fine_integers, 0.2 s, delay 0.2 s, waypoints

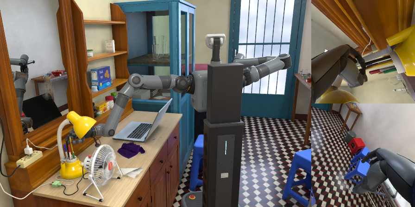R 447 -424 309, -1 0 -100, 15 -99 0, 52, tips 16 -1 124, 28 93 125, 6 43 74, -13 41 66. L -194 885 175, -94 33 -5, -31 -92 -26, 0, tips 17 -36 108, 24 -51 110, 6 -45 63, -14 -43 56. Base. Camera -1510 565 741, 95 -11 -28, -12 -99 -3
44672,-42422,30948,31287,2304,-115,5235,1631,-67,12371,2777,9288,12527,560,4347,7444,-1315,4072,6637,-19390,88545,17509,-20200,783,18403,0,1721,-3620,10756,2430,-5145,10955,560,-4510,6310,-1356,-4274,5597,0,0,0

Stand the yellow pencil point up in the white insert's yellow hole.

44722,-42421,30926,31297,2167,-119,5305,1622,-52,12368,2763,9329,12519,560,4348,7454,-1342,4043,6493,-19383,88558,17033,-20175,733,18364,57,1884,-4130,10597,2332,-4364,10453,560,-4414,6393,-1339,-4230,5635,7,0,-3
